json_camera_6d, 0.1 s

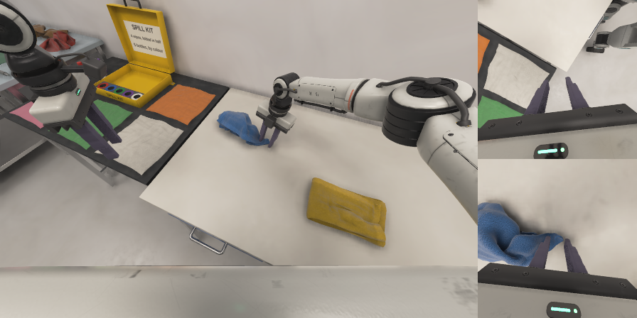R 113 -74 710, -9 52 85, 78 57 -27, 35. L -321 -32 439, 0 58 82, 24 79 -56, 42. Base. Head 0 54. Camera 1351, 0 -58 -81
{"right": {"position": [0.113, -0.074, 0.710], "rotation": [0.623, -0.634, 0.458, 0.777, 0.571, -0.267], "gripper": 0.035}, "left": {"position": [-0.321, -0.032, 0.439], "rotation": [0.970, -0.199, 0.143, 0.245, 0.791, -0.560], "gripper": 0.042}, "base": [0.000, 0.000, 0.000], "head": [-0.002, 0.950]}

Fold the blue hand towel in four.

{"right": {"position": [0.111, -0.073, 0.713], "rotation": [0.623, -0.635, 0.456, 0.775, 0.580, -0.251], "gripper": 0.025}, "left": {"position": [-0.321, -0.032, 0.439], "rotation": [0.970, -0.199, 0.143, 0.245, 0.791, -0.561], "gripper": 0.042}, "base": [0.000, 0.000, 0.000], "head": [0.001, 0.950]}
